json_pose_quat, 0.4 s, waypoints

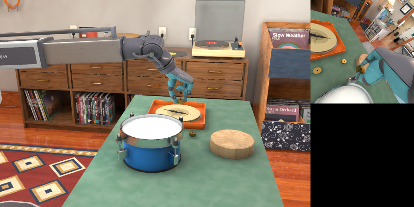R 824 -268 186, 0 0 -100, 99 10 0, 5, tips 16 30 121, 16 66 123, 7 33 70, -8 28 65, -17 31 57. Base. Camera 449 -1343 592, 24 91 -35, 97 -25 0
{"arm": {"position": [0.824, -0.268, 0.186], "rotation": [0.002, -0.670, -0.743, -0.001], "gripper": 0.005, "thumb": [0.016, 0.030, 0.121], "index": [0.016, 0.066, 0.123], "middle": [0.007, 0.033, 0.070], "ring": [-0.008, 0.028, 0.065], "little": [-0.017, 0.031, 0.057]}, "base": [0.000, 0.000, 0.000]}

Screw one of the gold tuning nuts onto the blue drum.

{"arm": {"position": [0.820, -0.290, 0.177], "rotation": [0.002, -0.656, -0.755, 0.000], "gripper": 0.000, "thumb": [0.016, 0.043, 0.117], "index": [0.018, 0.052, 0.120], "middle": [0.007, 0.032, 0.071], "ring": [-0.008, 0.028, 0.064], "little": [-0.016, 0.031, 0.058]}}
